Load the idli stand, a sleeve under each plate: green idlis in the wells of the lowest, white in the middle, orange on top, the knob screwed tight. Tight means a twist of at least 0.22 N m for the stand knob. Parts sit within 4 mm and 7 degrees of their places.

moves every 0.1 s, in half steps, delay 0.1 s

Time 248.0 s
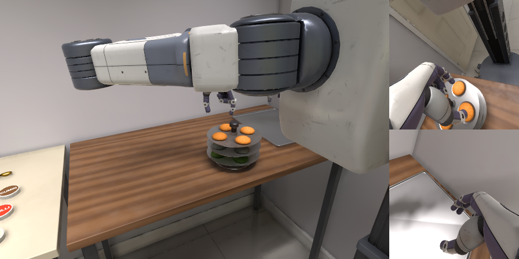C525 R587588514500600500582500557066t515506624i524587626m506587625r490540566l479539559e636507468 L510568422500600500406500535040t515491624i515416625m506457574r490460565l478461559e439523368

L478496476r500500501e488490469
L493498493
hold
hold
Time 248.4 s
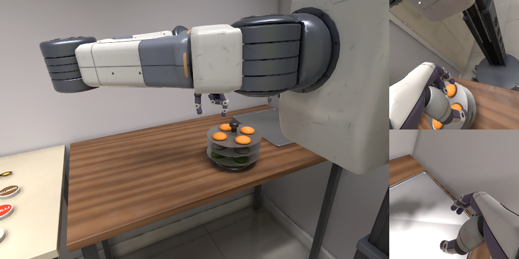C525 R588588514500600500582500557066t515506624i524587626m506587625r490540566l479539559e636507468 L506567417500600500406500535039t515491625i515416625m506457574r490460566l478460559e438522364

hold
hold
hold
hold
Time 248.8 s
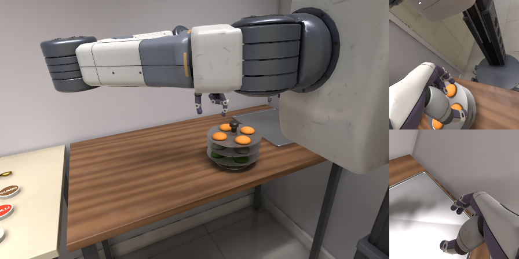C525 R588588514500600500582500557066t515506624i524587626m506587625r490540566l479539559e636507468 L506567417500600499406500535039t515491625i515416625m506457574r490460566l478460559e438522364

hold
hold
hold
hold
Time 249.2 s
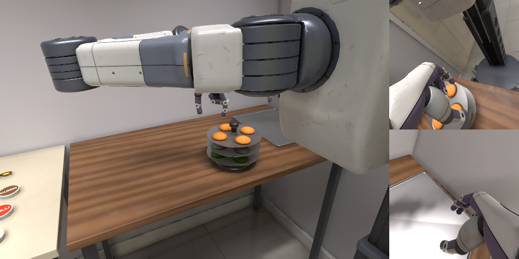C525 R588588514500600500582500557066t515506624i524587626m506587625r490540566l479539559e636507468 L506567417500600499406500535039t515491625i515416625m506457574r490460566l478460559e438522364

done
